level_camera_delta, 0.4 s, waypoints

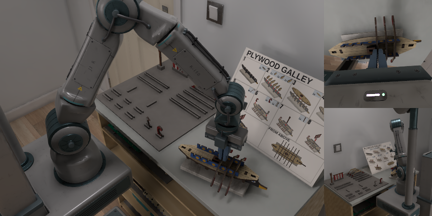R 151 736 631, 0 100 0, 84 0 -54, 3. Base. Camera 840, -3 65 76, 100 5 0

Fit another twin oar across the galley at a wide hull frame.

R500508500500500500497 B500500500
